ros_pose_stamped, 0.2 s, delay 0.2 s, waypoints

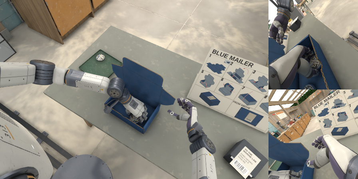R 613 -213 916, 1 93 -37, 100 -1 0, 60, tips 15 9 124, 21 84 125, 4 84 125, -13 85 121, -27 87 109. L 484 -77 798, 3 1 -100, -20 98 1, 48, tips 15 -16 124, 21 -80 126, 4 -78 125, -12 -73 122, -28 -75 109. Base. Camera 227 -311 1656, 38 35 -86, 67 -74 -1
right_pose: {position: {x: 0.6134, y: -0.2130, z: 0.9163}, orientation: {x: -0.590, y: -0.583, z: -0.398, w: 0.392}}
right_gripper: {position: 0.0597}
right_thumb: {thumb_x: 0.0150, thumb_y: 0.0094, thumb_z: 0.1243}
right_index: {index_x: 0.0214, index_y: 0.0838, index_z: 0.1252}
right_middle: {middle_x: 0.0044, middle_y: 0.0844, middle_z: 0.1252}
right_ring: {ring_x: -0.0129, ring_y: 0.0847, ring_z: 0.1213}
right_little: {little_x: -0.0273, little_y: 0.0869, little_z: 0.1088}
left_pose: {position: {x: 0.4843, y: -0.0774, z: 0.7982}, orientation: {x: -0.101, y: 0.995, z: 0.004, w: 0.014}}
left_gripper: {position: 0.0476}
left_thumb: {thumb_x: 0.0152, thumb_y: -0.0165, thumb_z: 0.1241}
left_index: {index_x: 0.0207, index_y: -0.0802, index_z: 0.1257}
left_middle: {middle_x: 0.0043, middle_y: -0.0779, middle_z: 0.1252}
left_ring: {ring_x: -0.0123, ring_y: -0.0733, ring_z: 0.1219}
left_little: {little_x: -0.0278, little_y: -0.0749, little_z: 0.1089}
base: {forward: 0.0000, left: 0.0000, turn_left: 0.000}

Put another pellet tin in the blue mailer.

right_pose: {position: {x: 0.6142, y: -0.2128, z: 0.9154}, orientation: {x: -0.590, y: -0.583, z: -0.398, w: 0.393}}
right_gripper: {position: 0.0596}
right_thumb: {thumb_x: 0.0157, thumb_y: 0.0103, thumb_z: 0.1241}
right_index: {index_x: 0.0213, index_y: 0.0840, index_z: 0.1252}
right_middle: {middle_x: 0.0044, middle_y: 0.0846, middle_z: 0.1252}
right_ring: {ring_x: -0.0128, ring_y: 0.0849, ring_z: 0.1213}
right_little: {little_x: -0.0278, little_y: 0.0872, little_z: 0.1087}
left_pose: {position: {x: 0.4862, y: -0.0760, z: 0.7963}, orientation: {x: -0.103, y: 0.995, z: 0.007, w: 0.014}}
left_gripper: {position: 0.0334}
left_thumb: {thumb_x: 0.0164, thumb_y: -0.0355, thumb_z: 0.1204}
left_index: {index_x: 0.0197, index_y: -0.0667, index_z: 0.1242}
left_middle: {middle_x: 0.0041, middle_y: -0.0714, middle_z: 0.1234}
left_little: {little_x: -0.0278, little_y: -0.0747, little_z: 0.1089}
base: {forward: 0.0002, left: -0.0007, turn_left: 0.000}
